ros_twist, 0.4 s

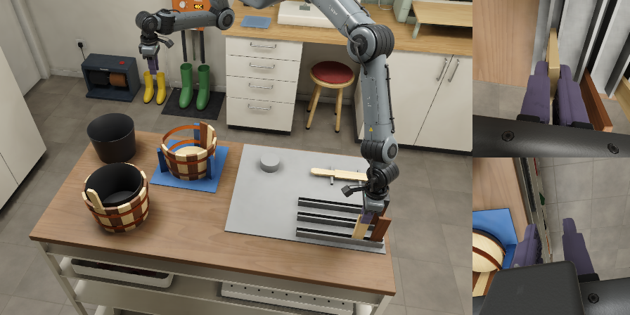R 320 -260 280, 0 0 -100, -72 -70 0, 25. L 175 752 147, 0 0 -100, -77 -64 0, 10. Base. Camera 996 1061 1155, -47 -55 -69, -76 65 1

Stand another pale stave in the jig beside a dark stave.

right_twist: {linear: {x: 0.000, y: 0.000, z: 0.000}, angular: {x: 0.00, y: 0.00, z: 0.00}}
right_gripper: {position: 0.025}
left_twist: {linear: {x: 0.005, y: -0.012, z: 0.127}, angular: {x: 0.00, y: 0.00, z: 0.04}}
left_gripper: {position: 0.007}
cmd_vel: {linear: {x: 0.000, y: 0.000}, angular: {z: 0.000}}
